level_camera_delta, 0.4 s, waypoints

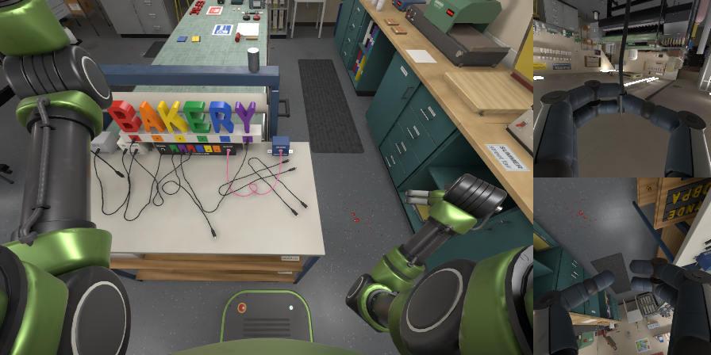R 485 585 318, -11 86 49, -98 -19 11, 18, tips 0 -18 130, 12 17 130, -12 17 130. L -552 -107 394, -77 21 61, -62 0 -78, 2, tips 0 9 125, 12 -10 130, -12 -10 130. Base. Head 0 55. Camera 747, 0 82 57, 100 0 0

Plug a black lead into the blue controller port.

R500500499500500500501t500500500i500501500m500501500 L507575497499474500498t500484489i500515490m500517489 B500500500
